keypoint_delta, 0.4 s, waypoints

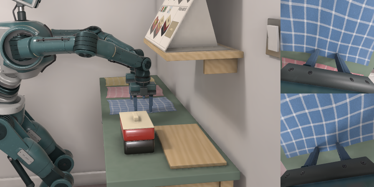R 2 467 1569, -1 100 7, 99 0 10, 55. L -25 467 1793, 1 100 -7, -99 0 -10, 52. Base. Camera 1281, -1 24 97, 100 2 0

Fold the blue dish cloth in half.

R500502500511500502489499500 L500501500508500500491500498
